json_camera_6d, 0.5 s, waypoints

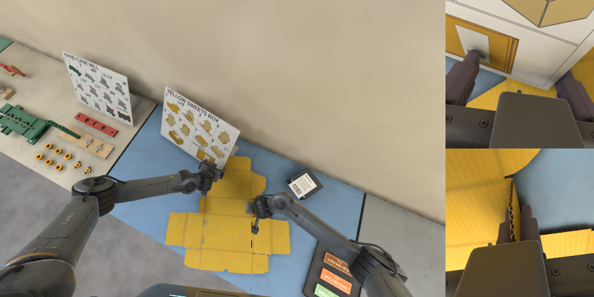R 149 298 874, -3 35 94, 100 8 0, 7. L -45 94 927, 15 -19 97, 91 42 -6, 94. Base. Camera 944, 0 -36 -93
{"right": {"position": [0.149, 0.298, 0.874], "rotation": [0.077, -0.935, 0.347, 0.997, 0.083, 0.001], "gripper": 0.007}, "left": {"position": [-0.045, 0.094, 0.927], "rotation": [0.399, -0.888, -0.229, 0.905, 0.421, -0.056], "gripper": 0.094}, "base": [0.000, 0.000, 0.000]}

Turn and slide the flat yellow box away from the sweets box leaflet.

{"right": {"position": [0.149, 0.300, 0.875], "rotation": [0.081, -0.937, 0.339, 0.996, 0.087, 0.002], "gripper": 0.000}, "left": {"position": [-0.045, 0.094, 0.929], "rotation": [0.397, -0.889, -0.228, 0.903, 0.423, -0.074], "gripper": 0.094}, "base": [0.000, 0.000, 0.000]}
